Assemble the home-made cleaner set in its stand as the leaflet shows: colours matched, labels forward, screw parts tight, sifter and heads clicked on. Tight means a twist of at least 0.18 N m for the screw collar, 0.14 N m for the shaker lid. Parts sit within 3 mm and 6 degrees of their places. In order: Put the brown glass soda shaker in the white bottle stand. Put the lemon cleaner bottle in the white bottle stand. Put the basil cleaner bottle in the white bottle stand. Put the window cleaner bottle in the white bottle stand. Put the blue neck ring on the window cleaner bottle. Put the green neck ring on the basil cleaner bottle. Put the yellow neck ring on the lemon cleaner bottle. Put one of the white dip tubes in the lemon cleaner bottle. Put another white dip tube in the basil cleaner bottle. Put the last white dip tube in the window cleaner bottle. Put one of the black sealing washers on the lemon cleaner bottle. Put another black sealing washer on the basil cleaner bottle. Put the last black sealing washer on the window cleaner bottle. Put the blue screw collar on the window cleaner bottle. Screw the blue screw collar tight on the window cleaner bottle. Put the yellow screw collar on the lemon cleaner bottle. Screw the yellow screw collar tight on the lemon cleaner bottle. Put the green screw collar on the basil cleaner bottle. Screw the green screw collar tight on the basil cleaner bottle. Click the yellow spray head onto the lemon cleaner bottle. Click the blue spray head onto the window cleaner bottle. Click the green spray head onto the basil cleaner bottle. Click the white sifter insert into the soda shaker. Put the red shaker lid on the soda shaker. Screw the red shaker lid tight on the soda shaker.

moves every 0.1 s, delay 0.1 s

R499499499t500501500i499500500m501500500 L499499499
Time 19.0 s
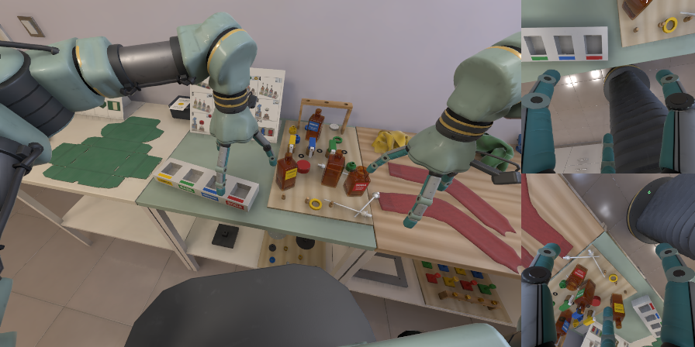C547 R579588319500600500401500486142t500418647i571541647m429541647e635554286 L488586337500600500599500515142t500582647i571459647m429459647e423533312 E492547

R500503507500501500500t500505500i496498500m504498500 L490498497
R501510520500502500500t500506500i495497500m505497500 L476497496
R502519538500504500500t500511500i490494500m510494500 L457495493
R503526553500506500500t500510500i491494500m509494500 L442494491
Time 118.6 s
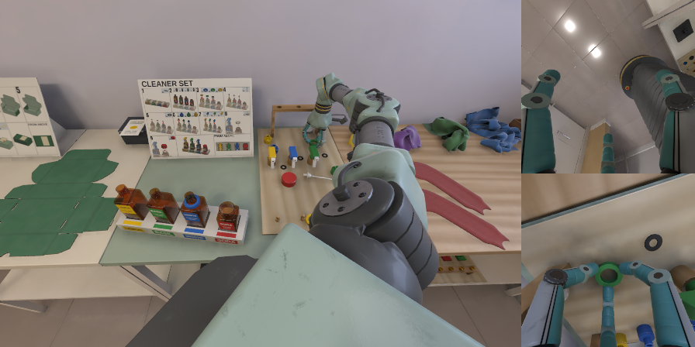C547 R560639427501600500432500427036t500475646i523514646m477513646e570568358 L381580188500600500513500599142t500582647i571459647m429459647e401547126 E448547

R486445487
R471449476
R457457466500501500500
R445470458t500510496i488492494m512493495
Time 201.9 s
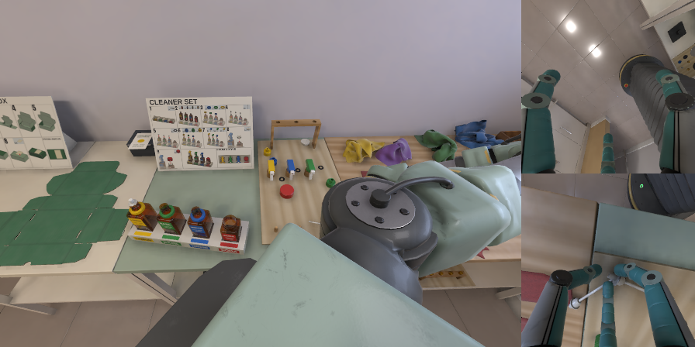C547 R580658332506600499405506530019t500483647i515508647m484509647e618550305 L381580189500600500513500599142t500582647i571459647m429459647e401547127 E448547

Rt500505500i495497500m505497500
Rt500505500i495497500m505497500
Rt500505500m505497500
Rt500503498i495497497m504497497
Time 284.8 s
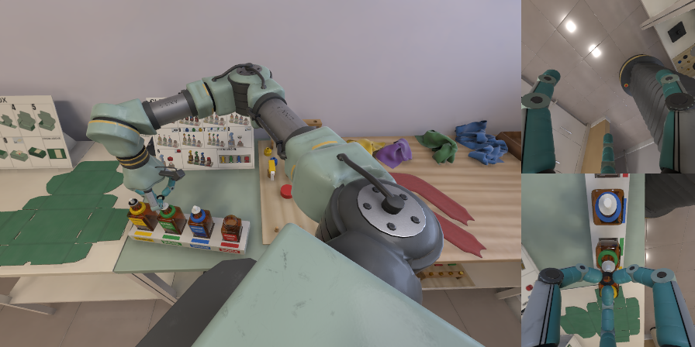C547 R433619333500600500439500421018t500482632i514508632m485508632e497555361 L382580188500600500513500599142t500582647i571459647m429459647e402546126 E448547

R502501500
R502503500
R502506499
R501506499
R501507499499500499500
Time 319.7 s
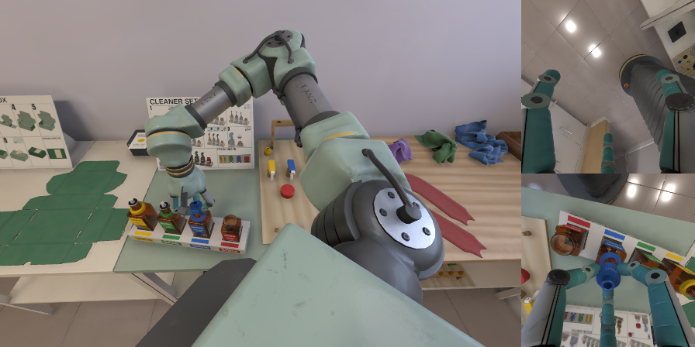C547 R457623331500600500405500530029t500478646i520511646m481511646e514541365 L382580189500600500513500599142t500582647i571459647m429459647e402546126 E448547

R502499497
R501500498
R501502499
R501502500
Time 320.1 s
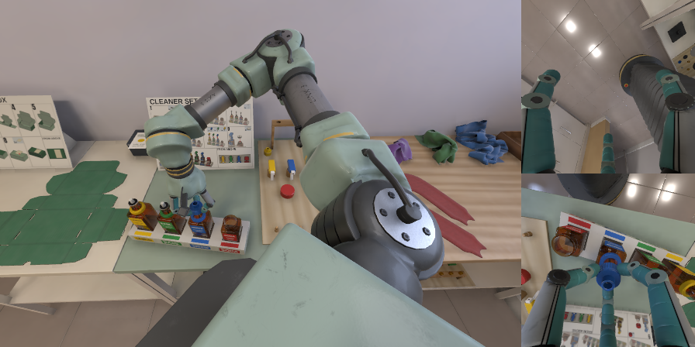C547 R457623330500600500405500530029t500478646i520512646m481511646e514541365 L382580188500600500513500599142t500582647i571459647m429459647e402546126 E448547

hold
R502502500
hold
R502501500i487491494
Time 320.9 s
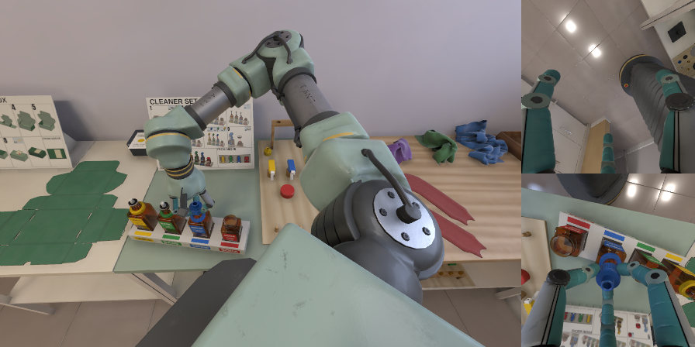C547 R457624330500600500405500530029t500478646i520511646m481510646e513541365 L382580188500600500513500599142t500582647i571459647m429459647e402546126 E448547

hold
R500499501
R500498501
R500500501
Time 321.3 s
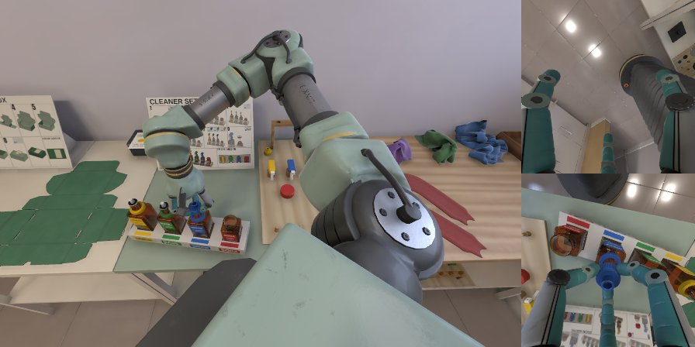C547 R456623330500600500405500530029t500478646i520511646m481510646e513541365 L382580188500600500513500599142t500582647i571459647m429459647e402546126 E448547

R500501501
R501502500
R501502500
R502502500
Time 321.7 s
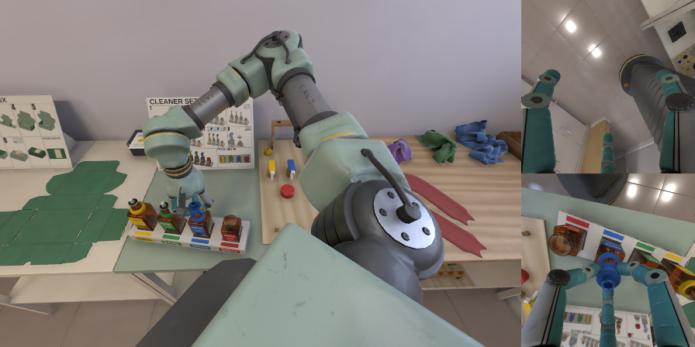C547 R456624331500600500405500530029t500478646i520511646m481511646e513541365 L382580188500600500513500599142t500582647i571459647m429459647e402546126 E448547

R502503500
R502503500
R502504500
R501505500
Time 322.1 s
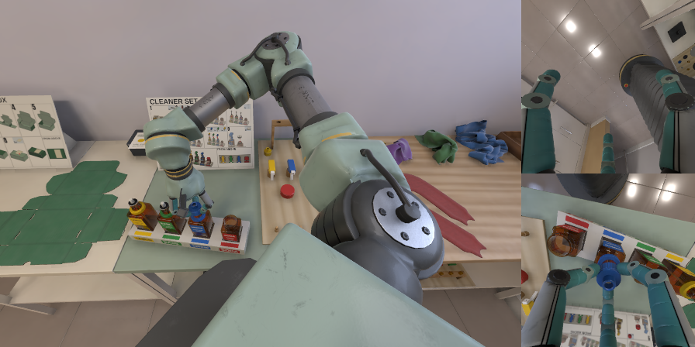C547 R456625331500600500405500530029t500479646i521511646m481511646e513542365 L382580188500600500513500599142t500582647i571459647m429459647e402546126 E448547

R502505501501500499500
R502506501
hold
R501504501500501499500
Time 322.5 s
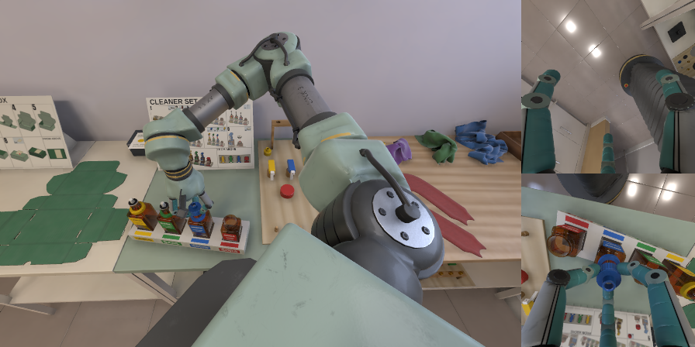C547 R456625331500600501405500530028t500479646i521511646m481511646e512542365 L382580189500600500513500599142t500582647i571459647m429459647e402546127 E448547

R502504501500501498500
hold
R502503500
R501499501500500500500
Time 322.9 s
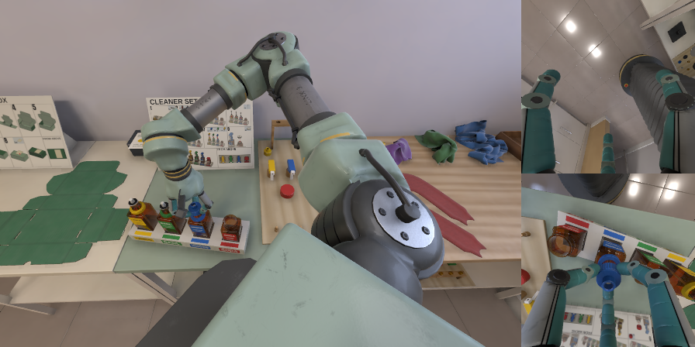C547 R456625331502600501405501531028t500478646i521511646m482511646e511542365 L382580189500600500513500599142t500582647i571459647m429459647e402546127 E448547

hold
R501500501500500501500i485493494
R502500500
hold
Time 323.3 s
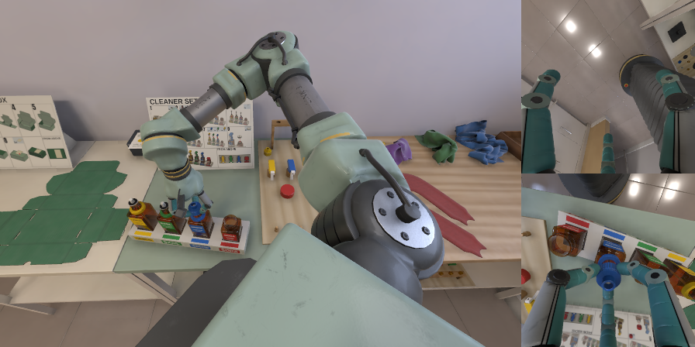C547 R456625331502600501405501531028t500478646i521511646m481511646e511541365 L382580189500600500513500599142t500582647i571459647m429459647e402546126 E448547

R502500500500507500500
R501500500500528500500
R501500501500550500500
R501500501500566500500
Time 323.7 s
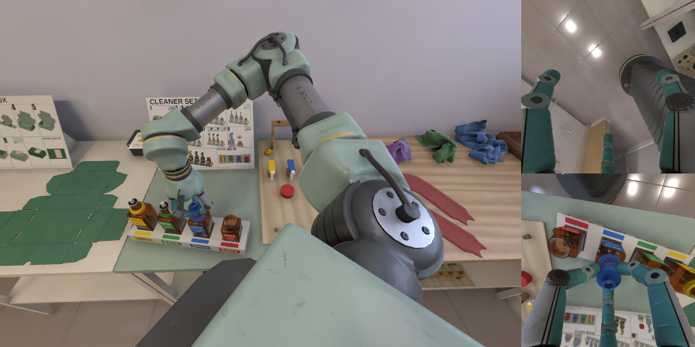C547 R456625331502600501410501544029t500478646i521511647m482511646e512543365 L382580189500600500513500599142t500582647i571459647m429459647e402546126 E448547

R502501501500573500500
R502501500500576500500
R502501500500576500500
R501501500500576500500
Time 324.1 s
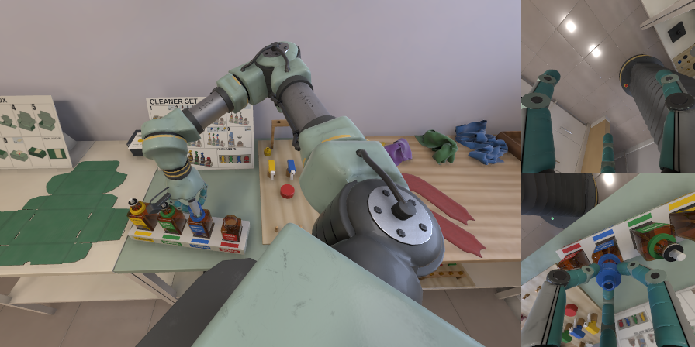C547 R456625330502600499468501595029t500478646i521511647m481511646e513548366 L382580189500600500513500599142t500582647i571459647m429459647e402546126 E448547

R501501501500576500500
R502501501500577500500
R502501501501577500500
R502501501501577500500
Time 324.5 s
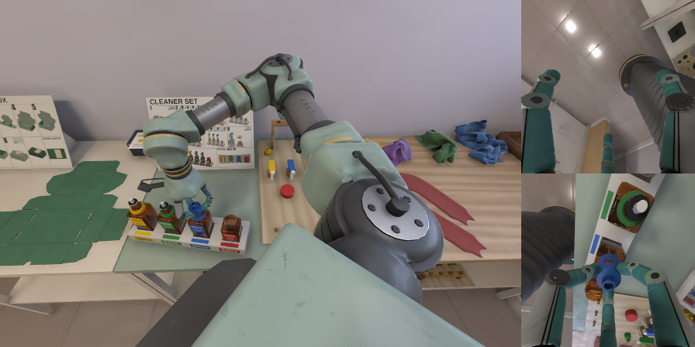C547 R456625331501600498548501587029t500478646i521511647m481511646e515554367 L382580189500600500513500599142t500582647i571459647m429459647e402546126 E448547

R502501500501576500500
R502501500500576500500t501512495i484493493m513491494
R502501500500576500500
R502501500500576500500
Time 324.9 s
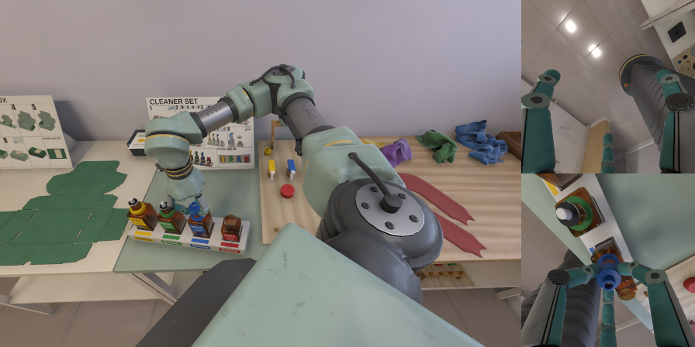C547 R456625331500600499597501523029t500478646i520511647m481511646e517559367 L382580189500600500513500599142t500582647i571459647m429459647e402546126 E448547

R502501501500576500500
R502501500500577500500
R502501500500577500500
R502501500500577500500
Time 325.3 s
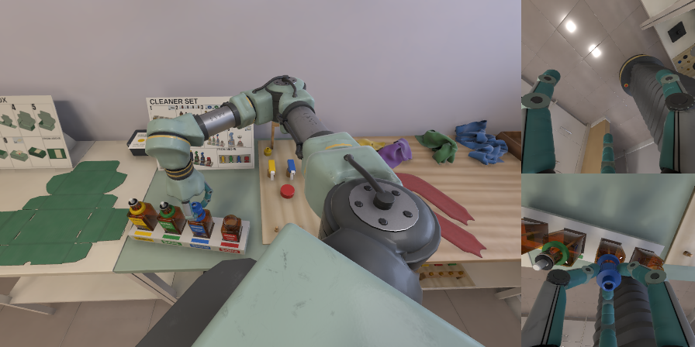C547 R456625331499600499582501443029t500478646i520512647m481511646e518565366 L382580189500600500513500599142t500582647i571459647m429459647e402546126 E448547

R502501500500576500500
R502501500500576500500
R502501500500576500500
R502501500500576500500
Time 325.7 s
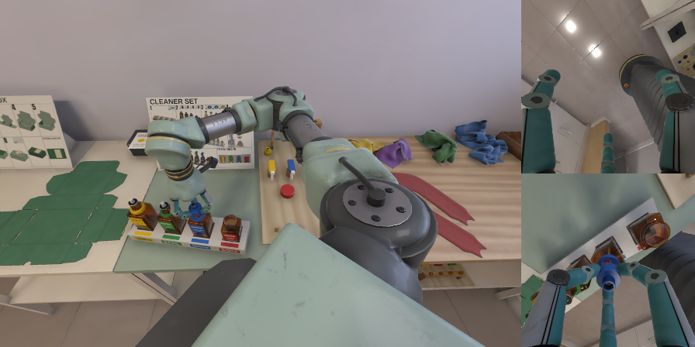C547 R456626331498600500513501401029t500479646i520512646m481511646e518572365 L382580189500600500513500599142t500582647i571459647m429459647e402546126 E448547

R502501500500576500500t501512495i486491493m514491493
R502501500500576500500
R502501500500570500500
R502501500500551499500
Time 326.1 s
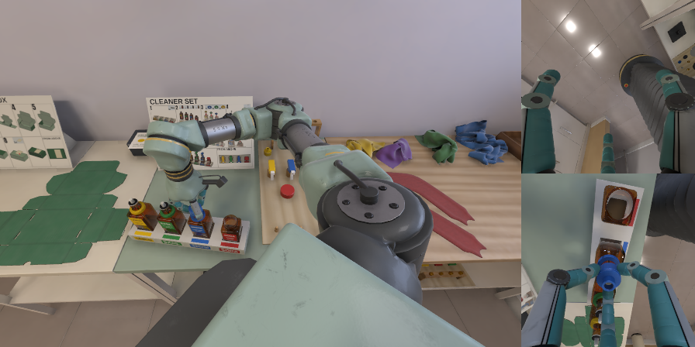C547 R456626331499600502436501423029t500479646i520511646m481511646e517578364 L382580189500600500513500599142t500582647i571459647m429459647e402546126 E448547

R502500500500530499500
hold
R502500500500504500500
hold
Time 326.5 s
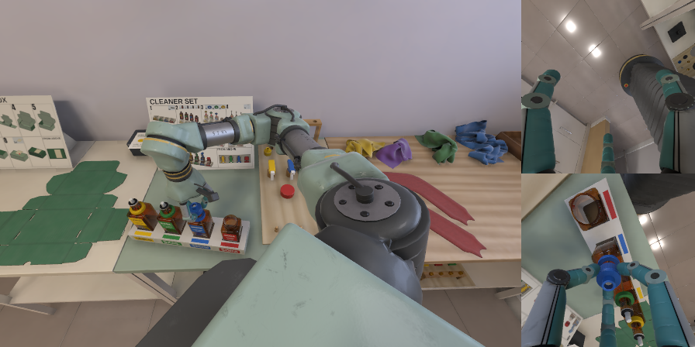C547 R456626331500600502413501450029t500479646i520511646m481511646e516580363 L382580189500600500513500599142t500582647i571459647m429459647e402546126 E448547

hold
R502500500500498500500t500508497i490495496m509494496
R502500500500492500500t500502499i497499499m502499499
R502500500500474500500t500499500i501500500m499500500
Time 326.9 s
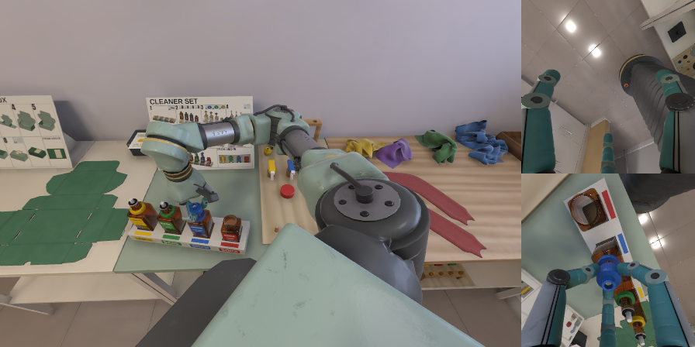C547 R456626331500600502414501449030t500478646i520512647m480511646e516580363 L382580188500600500513500599142t500582647i571459647m429459647e402546126 E448547

R502500500500454500500t500498500i502501500m498501500
R502500501500438500500t500497500i503501500m498502500
R501500500500431500500t500495500i505502500m496503500
R501499500500429500500t500495500m496503500
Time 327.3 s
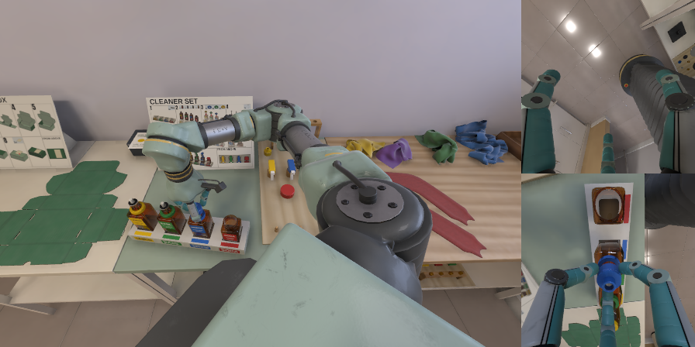C547 R456626331499600502454501411037t500474646i524514647m477513647e517575364 L382580188500600500513500599142t500582647i571459647m429459647e402546126 E448547

R502499500500429500500i502501500
R502498500500429500500t500498500
R502499500500429500500
R501499500499428500500
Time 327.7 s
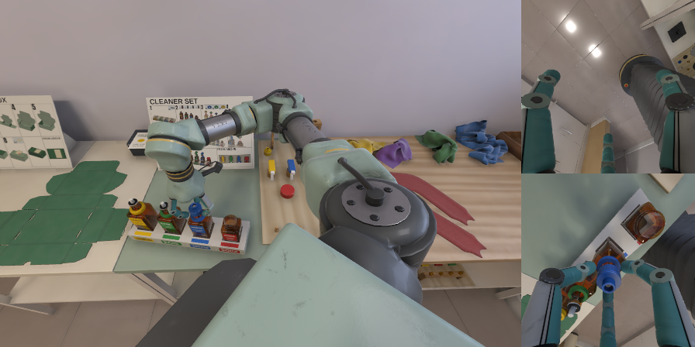C547 R456626331499600501530501405043t500471646i526515647m474515647e518569366 L382580188500600500513500599142t500582647i571459647m429459647e402546126 E448547

R501499500499428500500
R501499500500429500500
R501498500500429500500
R501498500500429500500
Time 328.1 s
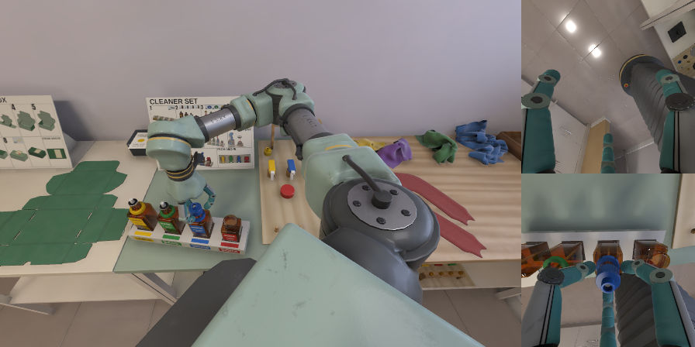C547 R456626330499600499589501454043t500471646i526515647m474515647e517563366 L382580188500600500513500599142t500582647i571459647m429459647e402546126 E448547

R501498500500429500500
R501499500500429500500
R501499500500428501500
R501499500499428500500
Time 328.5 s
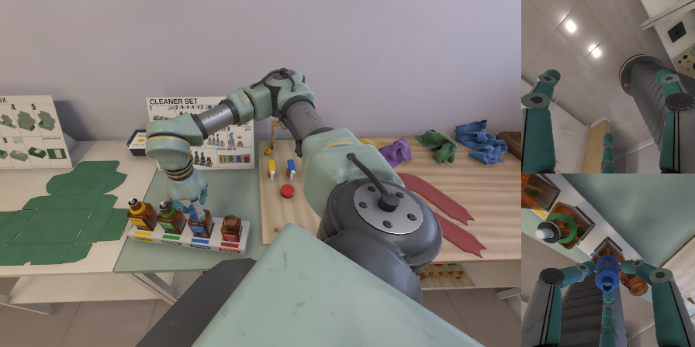C547 R456626330500600499595500530043t500471646i526515647m474515647e516558367 L382580188500600500513500599142t500582647i571459647m429459647e402546126 E448547

R502499500499428500500
R502499500500429500500
R502499500500429500500
R501499500500429500500
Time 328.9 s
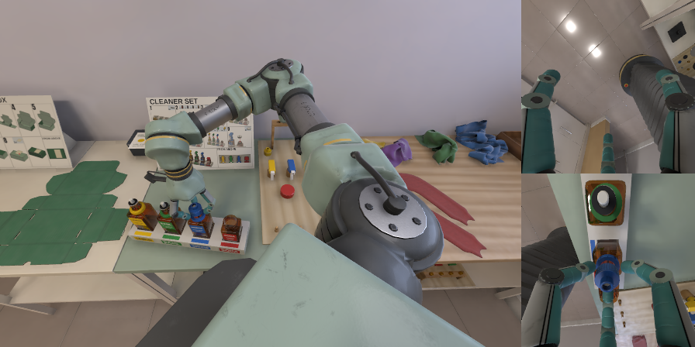C547 R456626330501600499546501589043t500471646i526515647m474515647e515553366 L382580188500600500513500599142t500582647i571459647m429459647e402546126 E448547

R501499500500428500500
R501499500500428500500
R501498500500428500500
R501498500500429500500
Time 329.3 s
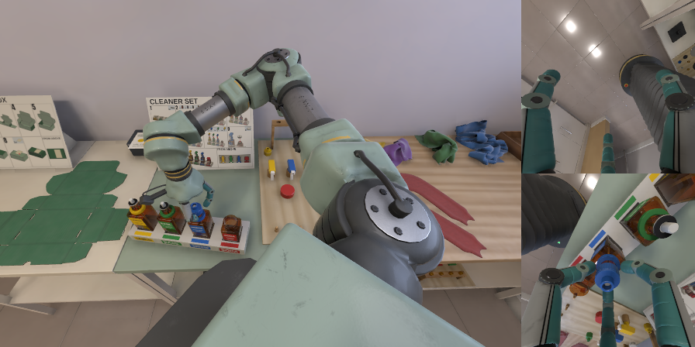C547 R456626331502600500469500595043t500471646i526515647m474515647e513548366 L382580188500600500513500599142t500582647i571459647m429459647e402546126 E448547

R502499500499429500500
R502499500499429500500
R502499500500432500500
R501499500500448500500
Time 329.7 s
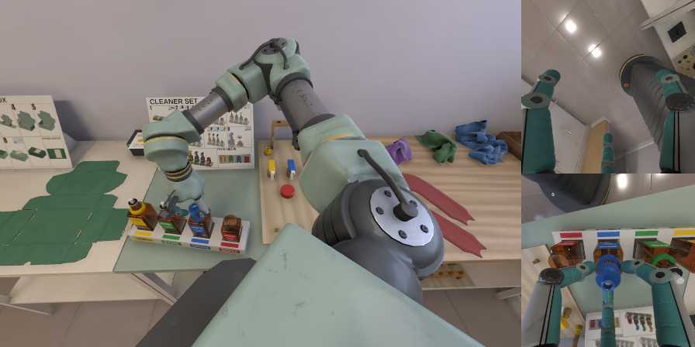C547 R456626331501600501411501546043t500471646i526515647m474515647e512543365 L382580188500600500513500599142t500582647i571459647m429459647e402546126 E448547

R501499500500468500500t500504500i496498500m504498500
R501499500500487500500i495497500
R501499500500498500500t500505500i495497500m504497500
R502499500500502500500t500505500i495497500m505497500
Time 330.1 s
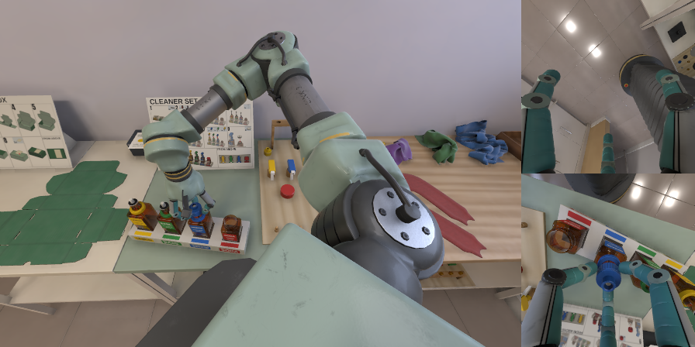C547 R456626331501600501402501521035t500475646i522513647m478513647e511541365 L382580188500600500513500599142t500582647i571459647m429459647e402546126 E448547

R502499500i499500500
Rt500499500m505498500
Rt500503499i494497498m503498499
Rt500507497i488493495m508495496
Rt500508497
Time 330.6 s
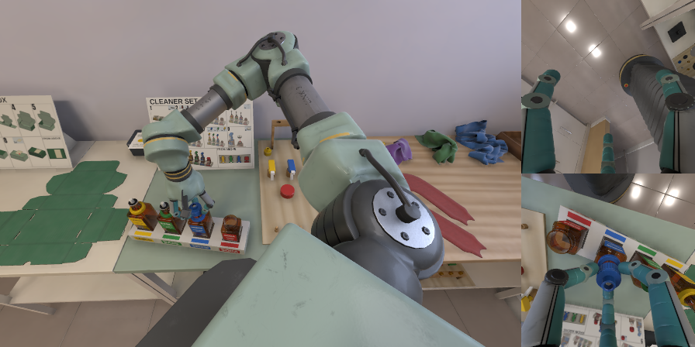C547 R456626331501600501403501523031t500476647i521512647m481511647e511541365 L382580188500600500513500599142t500582647i571459647m429459647e402546126 E448547

R501499500500513500500t500509496i487492494m510494495
R501499500500535500500
R501499500500556500500
R502499500500569500500t500508497
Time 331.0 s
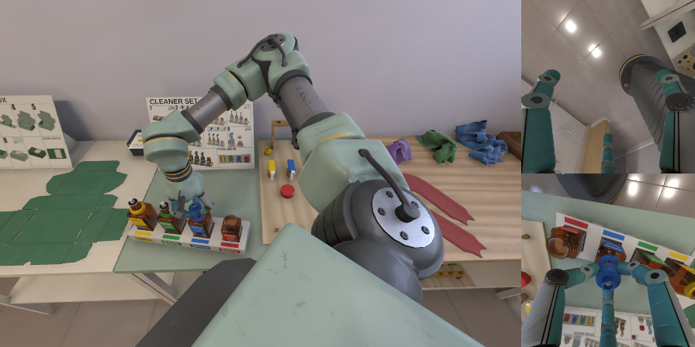C547 R456626330502600500413501549030t500477646i521511647m481511646e512543365 L382580188500600500513500599142t500582647i571459647m429459647e402546126 E448547

R502499500500574500500
R501499500501576500500t500510497i486493494m511493495
R501499500501576500500t500511496i484492493m512492494
R501499501501576500500t500512495i483491492m513491493
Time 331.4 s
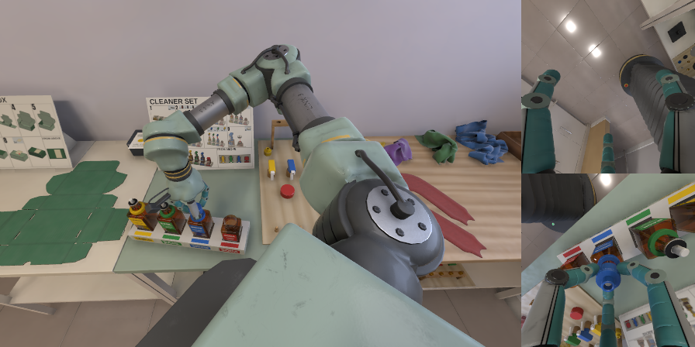C547 R456626330502600500476501597030t500477646i521511647m481511646e513548366 L382580188500600500513500599142t500582647i571459647m429459647e402546126 E448547

R502499501500576501500
R502499501500576501500
R502499500500576501500
R502499500500576500500
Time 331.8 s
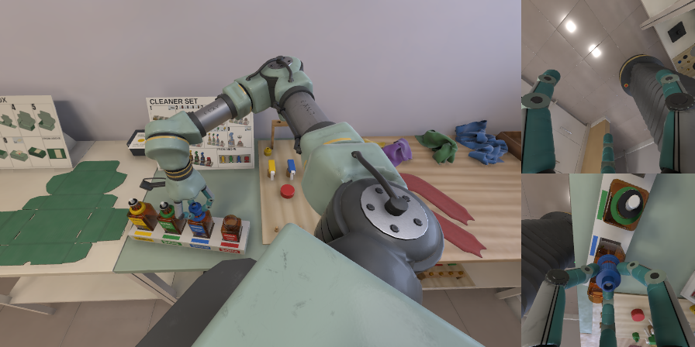C547 R456626331500600498556501583029t500477646i521511647m481511646e516554367 L382580188500600500513500599142t500582647i571459647m429459647e402546126 E448547

R501500500500576500500
R501499500500576500500
R501499500500576500500
R502499500500576500500
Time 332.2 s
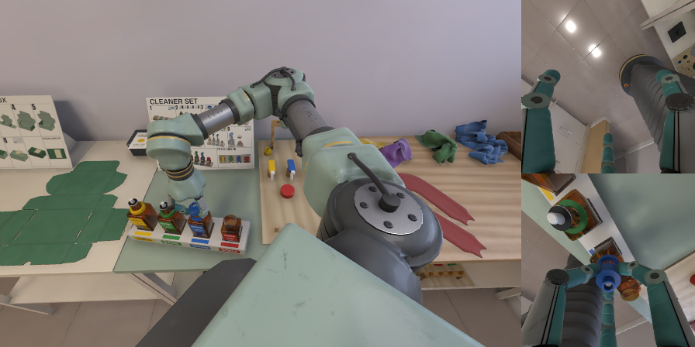C547 R456626331499600498599501515029t500477646i521511647m482511646e517560367 L382580188500600500513500599142t500582647i571459647m429459647e402546126 E448547

R502499500500576500500
R502499500500576500500
R501499500500576500500
R501499500500577500500
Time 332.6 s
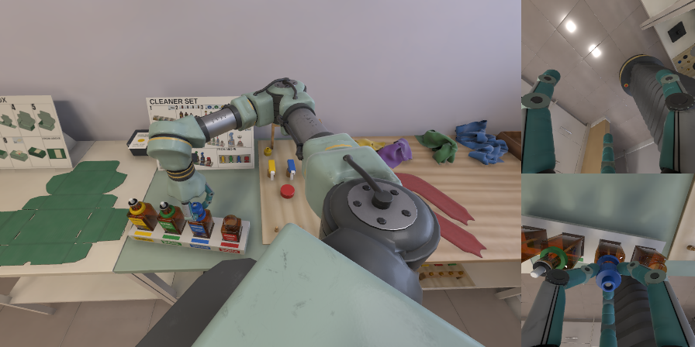C547 R456626331498600499577501437029t500477646i520511647m482511646e518566366 L382580188500600500513500599142t500582647i571459647m429459647e402546126 E448547

R501499500500576500500
R501500499500576500500
R501500499500576500500
R501500499500576500500
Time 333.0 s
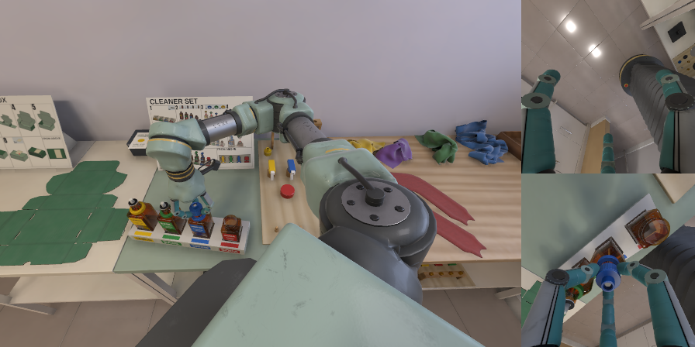C547 R456627331498600501505501400029t500477646i520511647m482511646e518572365 L382580188500600500513500599142t500582647i571459647m429459647e402546126 E448547

R501499500500576500500
R502499500500576500500
R502499501500576500500
R501499500500576500500
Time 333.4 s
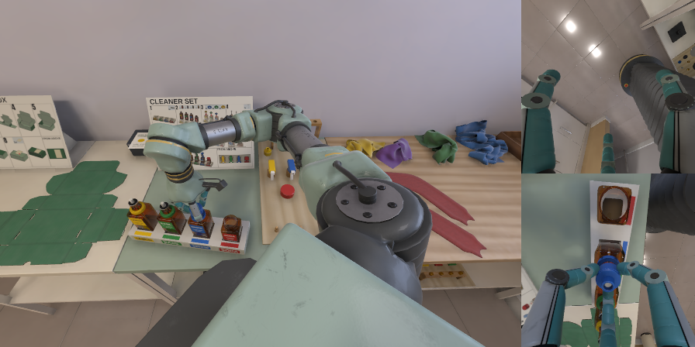C547 R456627331500600501429501429029t500477646i521511647m482511646e517579363 L382580188500600500513500599142t500582647i571459647m429459647e402546126 E448547

R501499500500568500500i483492492m512490493
R501499500500554500500
R502499500500536500500
Rt500508497i488494495m508493496
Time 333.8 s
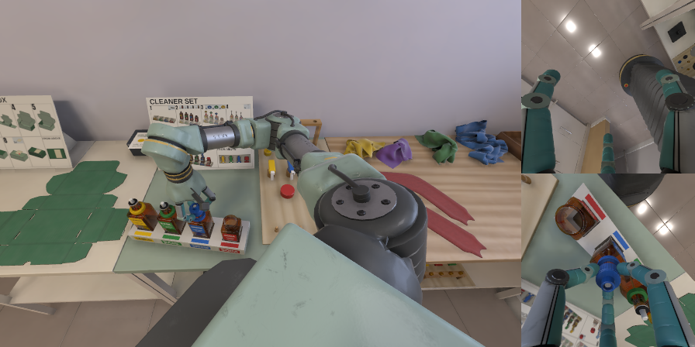C547 R456627331501600501401501487029t500477646i520511647m481510646e516584362 L382580188500600500513500599142t500582647i571459647m429459647e402546126 E448547

hold
R501499500
hold
hold
R501499500500498500500t500504499i494497498m505496498
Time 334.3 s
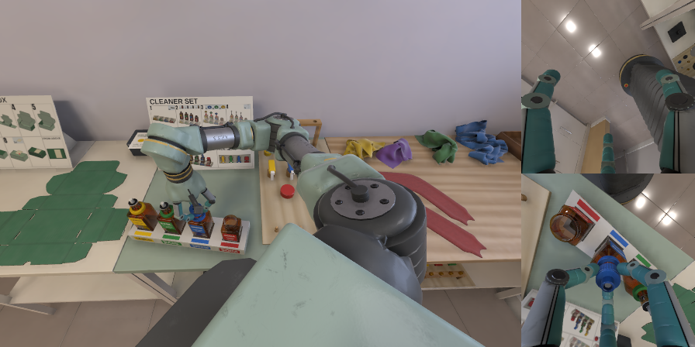C547 R456627330501600501400501493030t500477646i520511647m481510646e516585361 L382580188500600500513500599142t500582647i571459647m429459647e402546126 E448547

R501499500500493500500t500499500i499500500m501500500
R502499500500475500500t500499500i501501500m499501500
R502499500500455500500t500498500i502501500m498501500
R502499501500439500500t500497500i503501500m497502500
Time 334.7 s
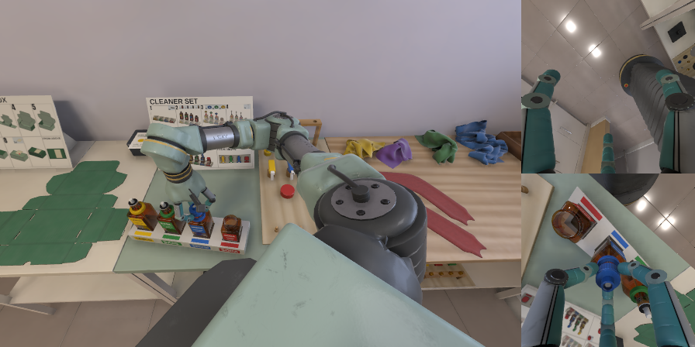C547 R456627331501600501404501473034t500475647i522513647m479511647e516583362 L382580188500600500513500599142t500582647i571459647m429459647e402546126 E448547

R502499500500432500500t500495500i505502500m495503500
R502499500500430500500t500497500i503502500m496503500
R502499500500429500500t500498500
R501499500500429500500i500500499
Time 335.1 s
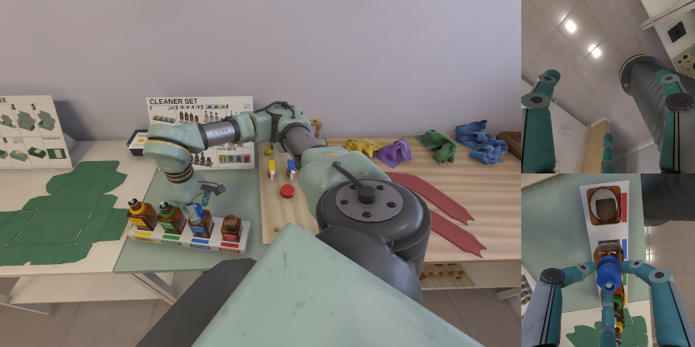C547 R456627330500600502449501414043t500471647i526515647m475514647e517576364 L382580188500600500513500599142t500582647i571459647m429459647e402546126 E448547

R501499500500429500500
R501499500500429500500
R502499500500429500500
R502498500499429500500
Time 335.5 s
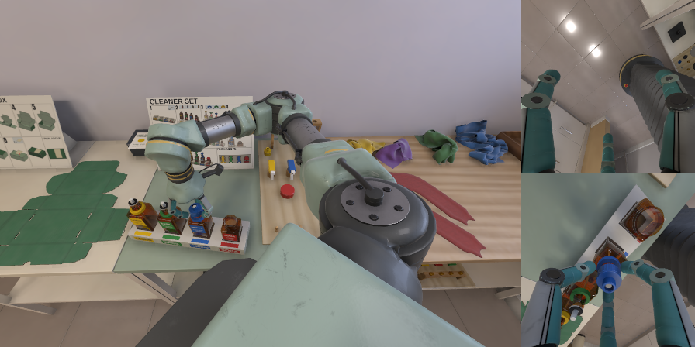C547 R456627331499600501524501403043t500471647i525515646m474515647e517570365 L382580188500600500513500599142t500582647i571459647m429459647e402546126 E448547

R502498500499429500500
R501498500499429500500
R501499500500429500500
R501499500500429500500
